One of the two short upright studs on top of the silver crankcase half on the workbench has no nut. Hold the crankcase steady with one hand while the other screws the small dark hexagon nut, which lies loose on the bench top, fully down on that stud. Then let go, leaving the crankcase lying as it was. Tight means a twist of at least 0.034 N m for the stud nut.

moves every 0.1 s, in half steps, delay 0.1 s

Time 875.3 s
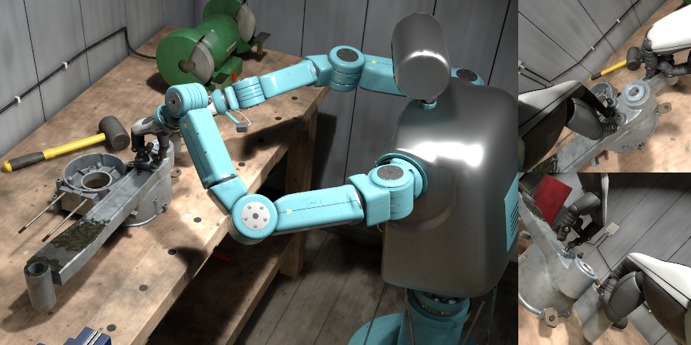C537 R452756612443581489420442484000t521544580i517551625m506543574e560733660 L447750581500600500591500459006t515468624i515438625m506456574e503744523

L502504545i500502500
L482502524i501506499
L467502486
L468502460i500501500
L480502465t499499500
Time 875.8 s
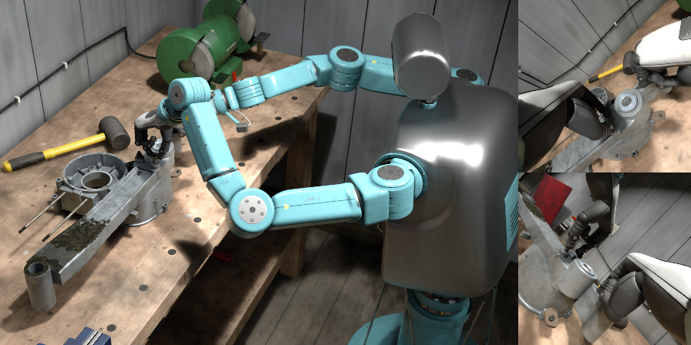C537 R452756612443581488420442484000t521544580i517551625m506543574e560733659 L445750585501600500591499459008t517471625i516439625m506456574e502743526

L488504484t498496499
hold
L498502501
L500502500
L510502494t500501500
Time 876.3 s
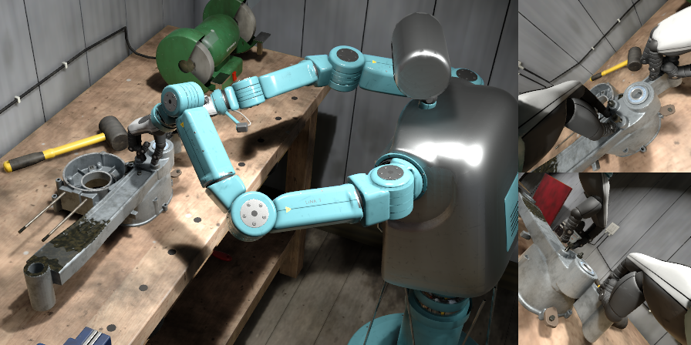C537 R452756612443581489420442484000t521544580i517551625m506543574e560733660 L444750581500600500591500459005t515468624i515439626m506456574e502743525

L524502493e506500478
L528502517e502498495
Ri499498499 L521502541
L502504545
L482502524i501505498
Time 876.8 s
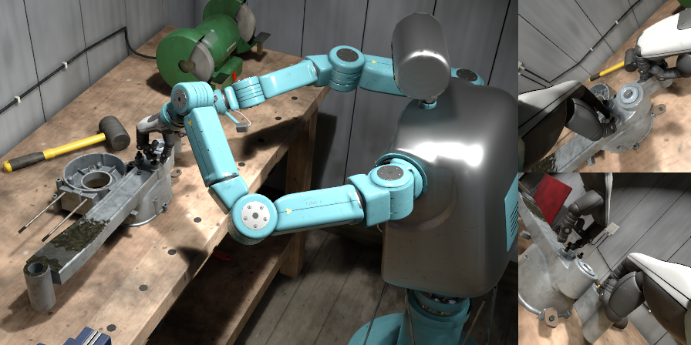C537 R452756612443581488420442484000t521544580i517550625m506543574e560733659 L449750586500600500591500459007t515468624i515436626m506456574e502743526

L467502486i500501499
Ri499499499 L472502458
Ri499499499 L494502457
Ri499498499 L515502478t498496500
L527504515t500498500
